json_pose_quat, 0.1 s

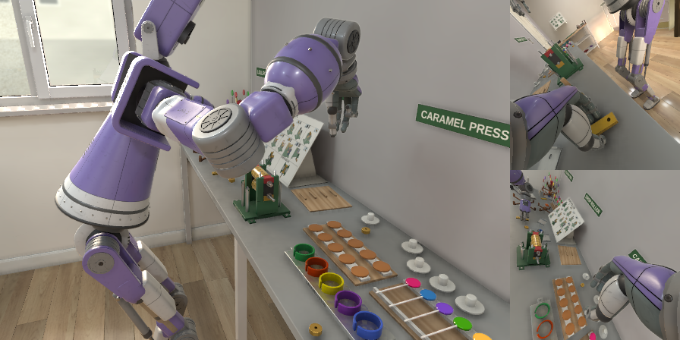R 422 -349 394, 1 0 -100, 76 64 0, 37, tips 15 21 124, 23 73 125, 6 73 125, -10 40 66. L 363 452 15, 0 0 -100, 5 100 0, 34, tips 15 -22 124, 24 -71 125, 6 -71 125, -10 -40 66. Base. Camera -46 -1039 592, 34 87 -35, 93 -36 1
{"right": {"position": [0.422, -0.349, 0.394], "rotation": [0.003, 0.421, 0.907, -0.001], "gripper": 0.037, "thumb": [0.015, 0.021, 0.124], "index": [0.023, 0.073, 0.125], "middle": [0.006, 0.073, 0.125], "ring": [-0.010, 0.040, 0.066]}, "left": {"position": [0.363, 0.452, 0.015], "rotation": [0.000, 0.024, 1.000, -0.002], "gripper": 0.034, "thumb": [0.015, -0.022, 0.124], "index": [0.024, -0.071, 0.125], "middle": [0.006, -0.071, 0.125], "ring": [-0.010, -0.040, 0.066]}, "base": [0.000, 0.000, 0.000]}

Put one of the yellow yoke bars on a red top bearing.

{"right": {"position": [0.422, -0.349, 0.393], "middle": [0.006, 0.074, 0.125]}, "left": {"position": [0.363, 0.453, 0.015], "gripper": 0.025, "thumb": [0.015, -0.027, 0.124], "index": [0.024, -0.066, 0.125], "middle": [0.006, -0.066, 0.125]}}
